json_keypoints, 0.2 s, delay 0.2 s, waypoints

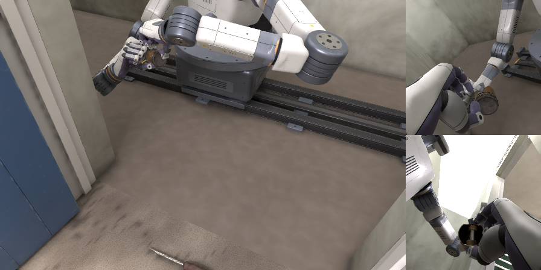R 395 118 331, -72 70 3, 1 -3 100, 21, tips 6 21 123, 16 67 125, 6 45 63, -10 43 56, -22 41 51. L 399 152 365, -1 -44 -90, -6 90 -44, 10, tips 17 -29 106, 17 -65 108, 6 -43 74, -10 -40 66, -22 -39 59. Base. Camera 744 891 746, -42 -61 -67, -82 57 1
{"right": {"points": [481.1, 34.9, 327.3, 394.8, 119.1, 310.8, 395.4, 117.8, 351.5], "thumb": [6.2, 20.6, 123.1], "index": [16.1, 67.5, 124.8], "middle": [6.3, 45.2, 62.6], "ring": [-10.0, 43.3, 55.6], "little": [-21.7, 41.4, 50.8]}, "left": {"points": [399.9, 204.8, 472.5, 398.3, 165.6, 358.1, 400.0, 138.9, 371.2], "thumb": [17.2, -29.3, 106.4], "index": [17.4, -64.9, 108.0], "middle": [6.1, -43.4, 74.1], "ring": [-10.0, -40.0, 66.0], "little": [-21.5, -38.6, 59.2]}, "base": [0.0, 0.0, 0.000]}

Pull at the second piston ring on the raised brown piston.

{"right": {"points": [481.4, 35.0, 326.5, 395.2, 119.0, 317.7, 395.5, 118.2, 343.0], "thumb": [17.8, 64.0, 106.6], "index": [22.8, 26.9, 104.0], "middle": [6.4, 44.4, 63.2], "ring": [-10.1, 43.6, 55.4], "little": [-21.3, 41.3, 50.8]}, "left": {"points": [399.0, 187.7, 473.8, 396.7, 157.8, 357.2, 398.3, 138.9, 363.7], "thumb": [17.8, -34.8, 105.2], "index": [18.2, -58.7, 106.4], "middle": [6.1, -43.4, 74.2], "ring": [-10.3, -40.1, 66.3], "little": [-21.3, -38.6, 59.3]}}
